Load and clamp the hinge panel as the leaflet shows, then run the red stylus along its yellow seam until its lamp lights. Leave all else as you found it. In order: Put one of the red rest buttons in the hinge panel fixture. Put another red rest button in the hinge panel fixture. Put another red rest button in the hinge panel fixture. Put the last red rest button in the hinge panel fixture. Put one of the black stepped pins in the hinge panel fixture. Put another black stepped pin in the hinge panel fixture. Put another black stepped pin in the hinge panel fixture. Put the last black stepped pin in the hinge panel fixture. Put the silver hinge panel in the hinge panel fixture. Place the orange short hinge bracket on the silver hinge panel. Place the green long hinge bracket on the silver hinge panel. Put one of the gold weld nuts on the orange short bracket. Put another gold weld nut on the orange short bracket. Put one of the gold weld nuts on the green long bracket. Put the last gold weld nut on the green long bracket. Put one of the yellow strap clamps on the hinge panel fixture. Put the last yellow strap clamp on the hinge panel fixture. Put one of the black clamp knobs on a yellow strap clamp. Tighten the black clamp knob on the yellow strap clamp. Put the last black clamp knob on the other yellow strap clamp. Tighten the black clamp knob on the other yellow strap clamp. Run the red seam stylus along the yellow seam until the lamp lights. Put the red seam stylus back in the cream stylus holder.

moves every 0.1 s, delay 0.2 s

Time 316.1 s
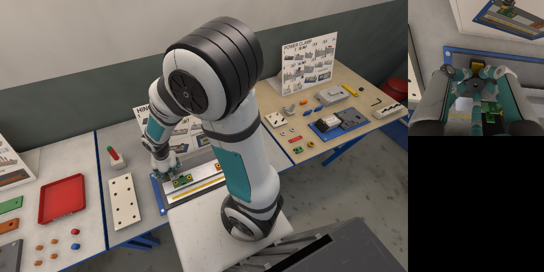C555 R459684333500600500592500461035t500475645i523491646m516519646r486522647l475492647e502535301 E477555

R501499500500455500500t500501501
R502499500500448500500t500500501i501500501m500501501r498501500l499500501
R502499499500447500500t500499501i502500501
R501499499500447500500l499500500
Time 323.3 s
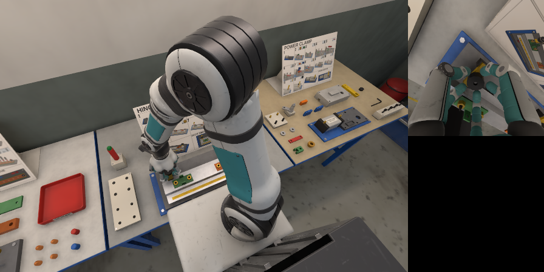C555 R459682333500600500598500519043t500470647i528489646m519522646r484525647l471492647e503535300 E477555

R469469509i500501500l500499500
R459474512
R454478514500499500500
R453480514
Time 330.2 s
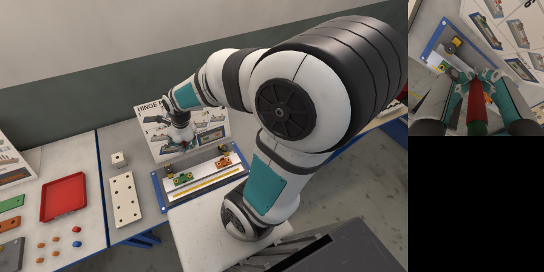C555 R479656348499600500598501520016t500482646i517495646m509513645r492512645l484496646e526528286 E477555

B461532501
B460532501
B461531500
B465528500
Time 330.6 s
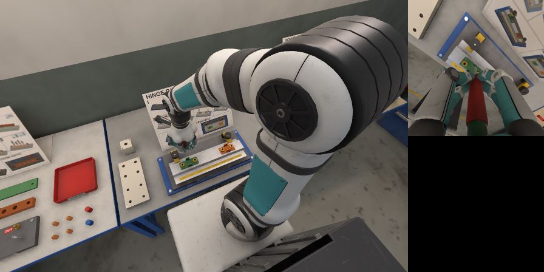C555 R479656348499600500598501520016t500482646i517495646m509513645r492512645l484496646e527528288 E477555

B471523500
Rt500525483i465511472r518474477 B479517500
B488510500
hold
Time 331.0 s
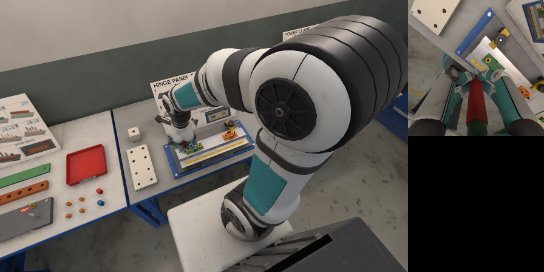C555 R479656349499600500598500520016t500482646i517495646m509513645r492512645l484496646e527528288 E477555

hold
hold
hold
hold
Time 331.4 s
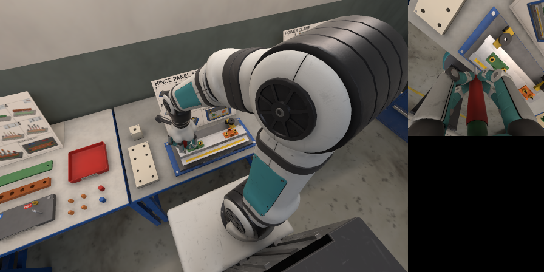C555 R479656348499600500598501520016t500482646i517495646m509513645r491512645l484496646e526528285 E477555

hold
hold
hold
R502505501
R502513501
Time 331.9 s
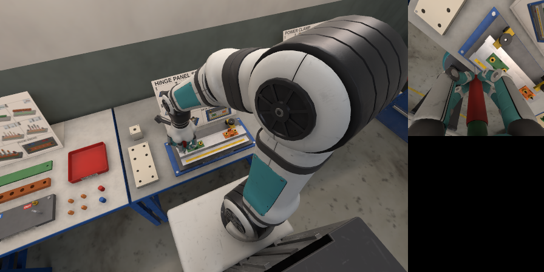C555 R479656348499600500598501520016t500482646i517495646m509513645r491512645l484496646e526528286 E477555

R502523501
R502529501500501499500
R502526501
R501517500
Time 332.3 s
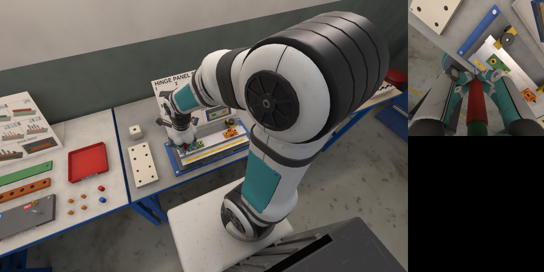C555 R479662349499600500598501520016t500482646i517495646m509513645r491512645l484496646e523529290 E477555

R502507499m482473476r518475478l535507474
R502501499
hold
R501499500
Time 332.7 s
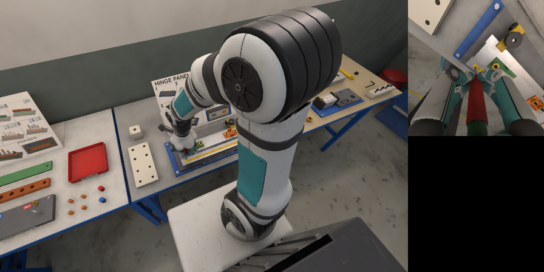C555 R479670349501600500598499519016t500482646i517495646m509513645r491512645l484496646e519530296 E477555

R501500500
R502504499500499501500
R504509499
R505509500
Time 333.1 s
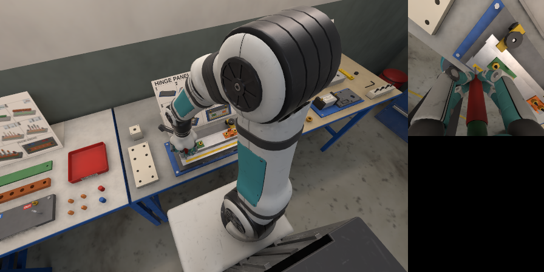C555 R479671349500600500598500520016t500482646i517495646m509513645r492512645l484495646e519530296 E477555

R507506502
R511503504
R516501506
R519501507
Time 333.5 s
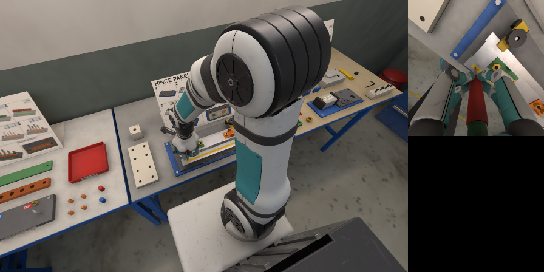C555 R481674349500600500598500520016t500482645i517495646m509513645r492512645l484495646e517531298 E477555

R520501507
R520501507
R519501507
R519501507
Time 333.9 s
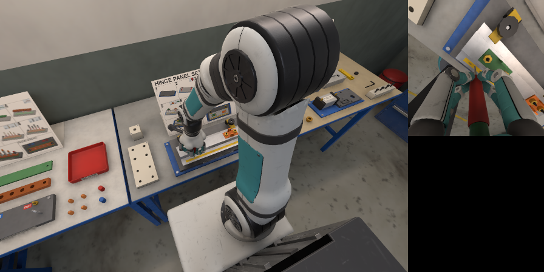C555 R488674353499600500598501520016t500482645i517495646m509513646r492512646l485495646e519531299 E477555

R520501507
R520501507
R519501507
R519501507t500525483i464510471m482472475r517475478l534508473
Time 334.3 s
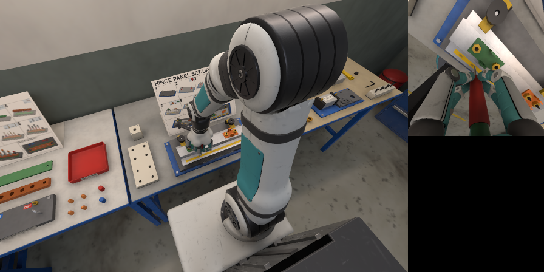C555 R496674356499600500598501520016t500482645i517495646m509513646r491512646l485495646e521530299 E477555

R519501507
R520501507
R520501507
R519501507
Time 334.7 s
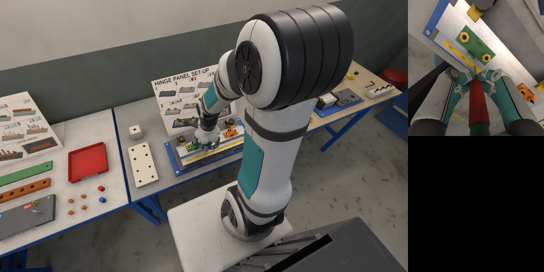C555 R503674359499600500598501520016t500482645i517495646m509513646r491512646l484496646e523530300 E477555

R519501507
R519501507
R519501507
R519501507
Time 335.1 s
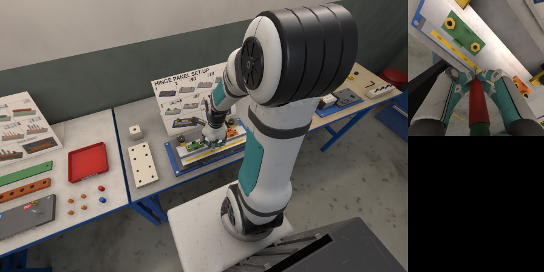C555 R511674362499600500598501520016t500482645i517495646m509513646r491512646l484496646e525531302 E477555

R519501507
R520501507
R520501507
R519501507
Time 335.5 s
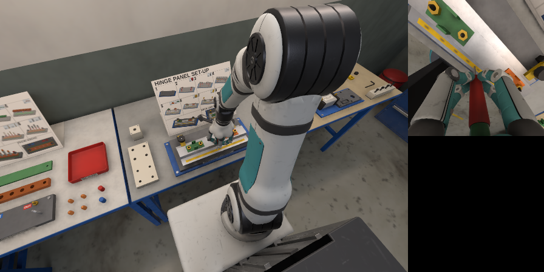C555 R518674365499600500598501520016t500482645i517495646m509513646r491512646l484496646e527531303 E477555

R518501508
R519501508
R519501507
R519501507
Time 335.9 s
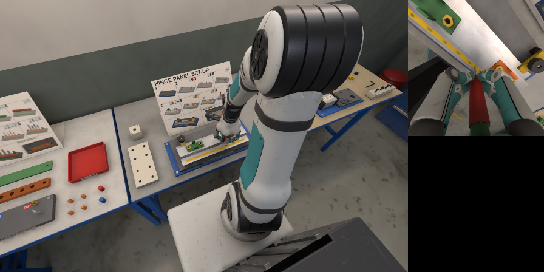C555 R525674369499600500598501520016t500482645i517495646m509513646r491512646l484496646e529532305 E477555

R519501507
R519501507
R519501507
R519501507
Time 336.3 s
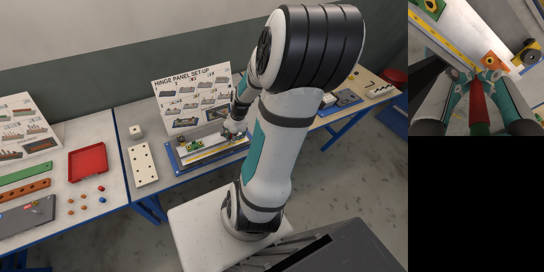C555 R533674372499600500598501520016t500482645i517495646m509513646r491512646l484496646e531532307 E477555

R519501507
R519501507
R519501508
R518501507
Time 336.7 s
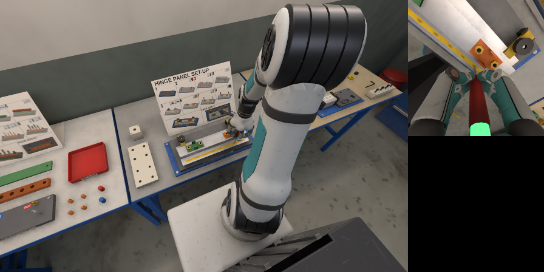C555 R540674375499600500598501520016t500482645i517495646m509513646r491512646l484496646e533533310 E477555

R518501507
R517501507
R515501505
R510501503
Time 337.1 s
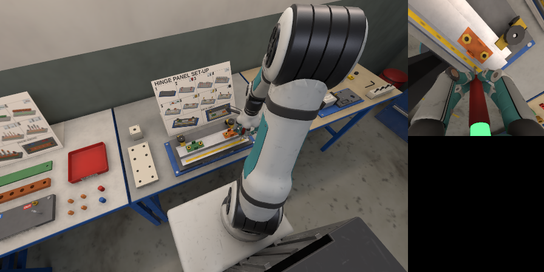C555 R547674378499600500598501520016t500482645i517495646m509513646r491512646l484496646e536534312 E477555

hold
hold
hold
R500492499i464511471r517476479l534508474
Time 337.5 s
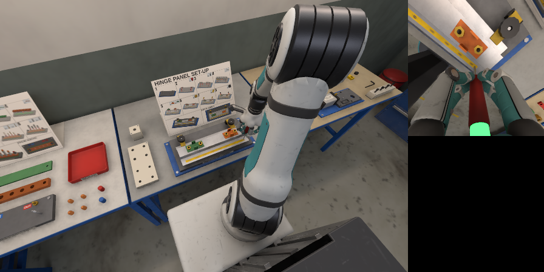C555 R551674379499600500598501520016t500482645i517495646m509513646r491512646l484496646e537535314 E477555

R499482500
R492468501
R483460500
R470463502
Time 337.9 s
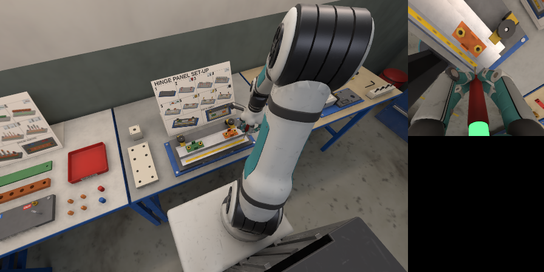C555 R550669379500600500598500520016t500482645i517495646m509513646r491512646l484496646e536534311 E477555

R459473504
R452486505
R449495505
R448501504
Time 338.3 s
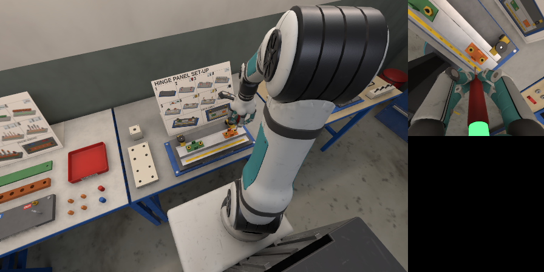C555 R536655381500600500598500520016t500482645i517495646m509513646r491512646l484496646e532530301 E477555

R448503504
R448504505
R448504505
R449504505
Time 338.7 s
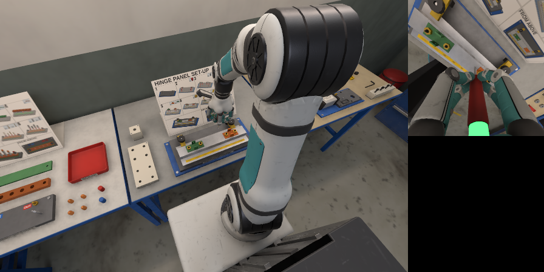C555 R513656383501600500598499520016t500482645i517495646m509513646r491512646l484496646e527531303 E477555

R449504505
R449504505
R448504505
R448504504
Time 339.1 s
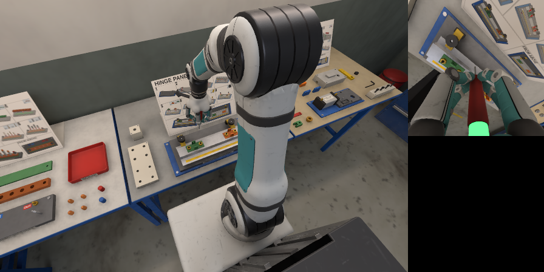C555 R491658385501600500598500520016t500482645i517495646m509513646r491512646l484496646e520533308 E477555

R449503504
R450503504
R449503505
R449504505
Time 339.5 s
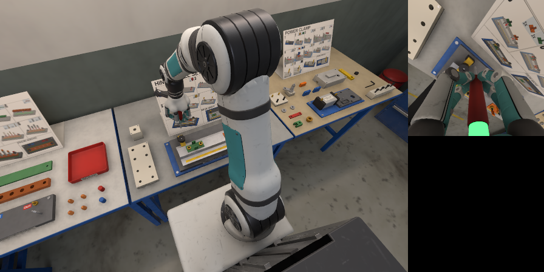C555 R468660387500600500598500520016t500482645i517495646m509513646r491512646l484496646e511537314 E477555

R449503505
R449503505
R449503504
R450503504
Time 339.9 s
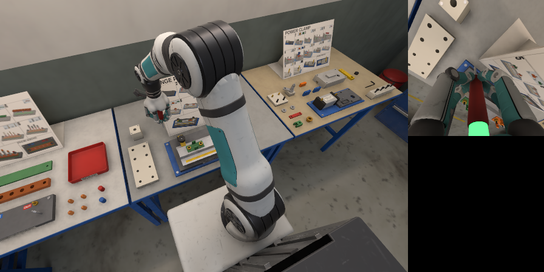C555 R446662389500600500598500520016t500482645i517495646m509513646r491512646l484496646e500544320 E477555

R450503505
R450505505
R453506504
R464505503
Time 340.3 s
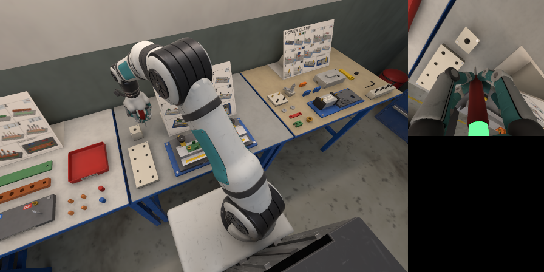C555 R424664391500600500598500520016t500482645i517495646m509513646r491512646l484496646e488553325 E477555

R477503502
R491501501
hold
R501498499
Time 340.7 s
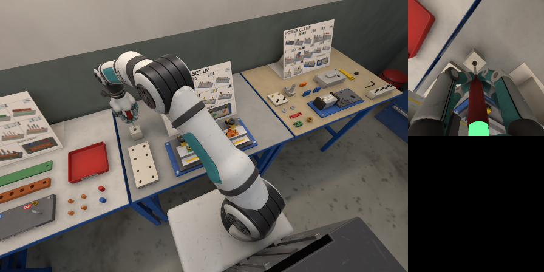C555 R410666392500600500598500520016t500482645i517495646m509513646r491512646l484496646e479563328 E477555

hold
hold
hold
R500505500i464511470r517476481
R499513501
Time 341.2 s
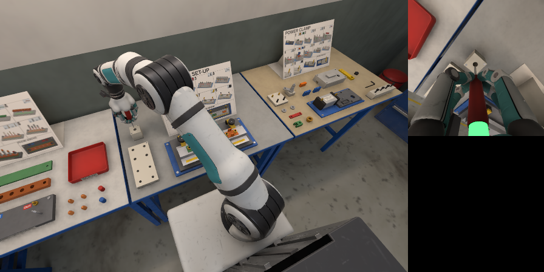C555 R409666392500600500598500520016t500482645i517495646m509513646r491512646l484496646e479563328 E477555

R500521500
R501525500
R501527499
R502527499
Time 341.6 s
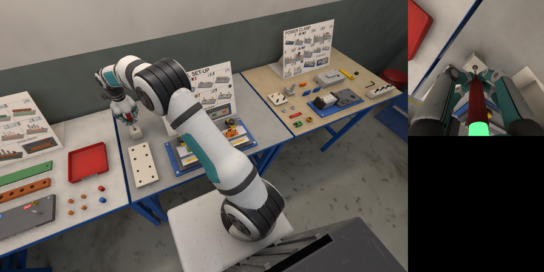C555 R409672393500600500598500520016t500482645i517495646m509513646r491512646l484496646e477566330 E477555

R502520499
R502512500
R501504500
R501501499
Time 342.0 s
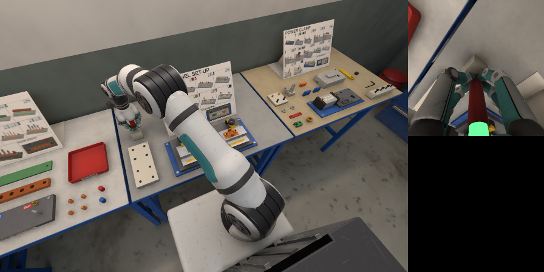C555 R409683393500600500598500520016t500482645i517495646m509513646r491512646l484496646e475571332 E477555

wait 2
Rt500520488i471509479m486477482r513481485l527506482
R501497500t500507496i489503494m495492495r505493496l510502495
Rt500499500i500500501m500500501r500500501l500500501
Ri501500500m500501500r500501500l500500499
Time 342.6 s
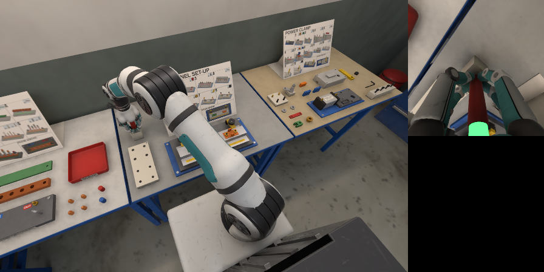C555 R409685393500600500598500520017t500482645i517495646m509513646r491512646l484496646e475572332 E477555

Rm500500499r500500499l500500499
Rt500500499i500500499m500500499r500500499l500500499
Rt500498499i502499499m501501499r499502499l498499499
Rt500492500i507498499m505507499r495507499l492497499
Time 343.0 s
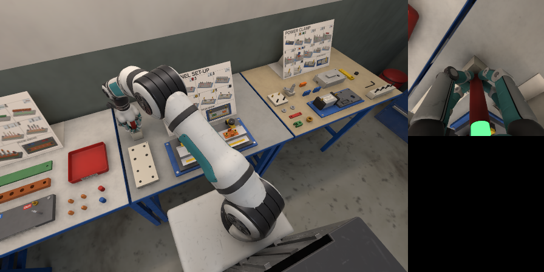C555 R409684393500600500598500520021t500480646i519494647m510515647r490514647l482495647e475572332 E477555

R502498499t500490500i508497499m507508499r493509499l489496499
R502495499t500494501i506498500m505506500r494507500l493497500
R502491499m503503501l497498501
R501483499t500497501i504498501m503504501r497504501l496498501
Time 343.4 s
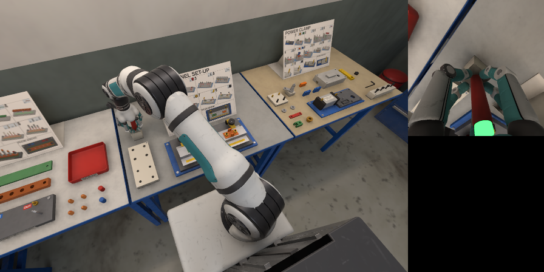C555 R409684393500600500598500520034t500473645i524493646m514520645r487519646l476493646e475572332 E477555

R501474499t500493501i507497501m505506501r496506501l494498501
R501466500t500490500i509496500m506508500r494508500l491497500
R502463500t500489500i511496500m507509500r493509500l490497500
R502462499m505507500r495507500l491497500
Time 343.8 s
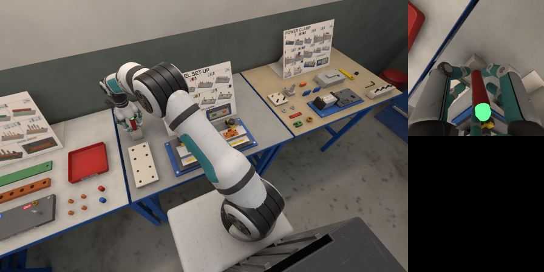C555 R409678393500600500598500520047t500468647i530491647m518525646r482525646l470490647e476568330 E477555

R503462498
R507466493
R513470489
R519475483
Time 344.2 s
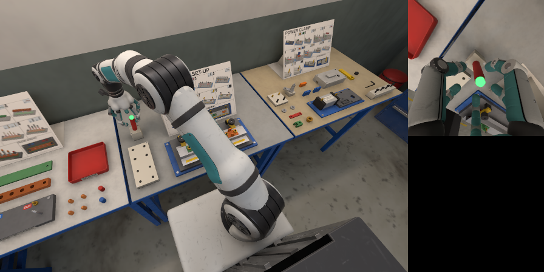C555 R409662392499600500598501520068t500457647i540487647m525534646r475534646l460487647e479562327 E477555

R524480479
R526483477
R526485476
R525486477
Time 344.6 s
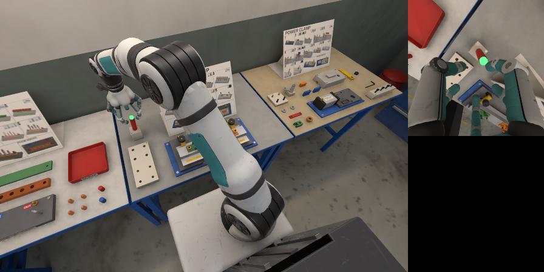C555 R416652386499600500598501520069t500457647i541487647m525534646r475534647l459487647e487551321 E477555

R522487480
R517490485
R511494490
R506497495
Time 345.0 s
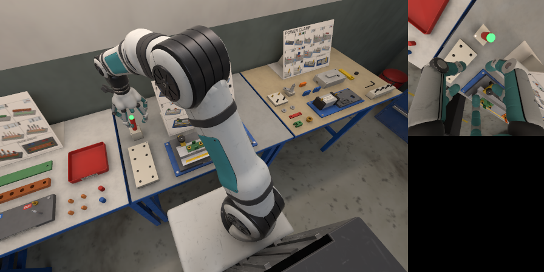C555 R426646377499600500598501520069t500457647i541487647m525534646r475534647l459487647e495542313 E477555

hold
hold
hold
R502499499
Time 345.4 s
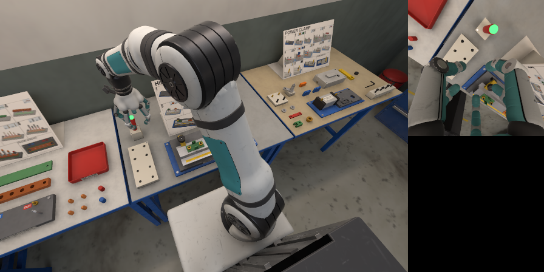C555 R429644374499600500598500520069t500457647i541487647m525534646r475534647l459487647e498540311 E477555

hold
hold
hold
hold
